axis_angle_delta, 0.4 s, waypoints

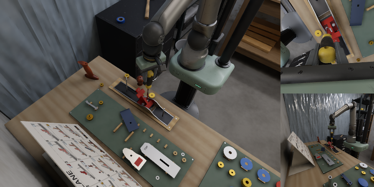R 410 -43 1027, 0 0 -100, 92 -40 0, 31. Base. Camera 846 237 1639, -46 -34 -82, -62 78 3

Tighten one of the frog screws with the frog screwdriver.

position: -0.1 0.1 -0.3; rotation: 0.00 0.00 1.00 26.2; gripper: 2.2
base: 0.0 0.0 0.0
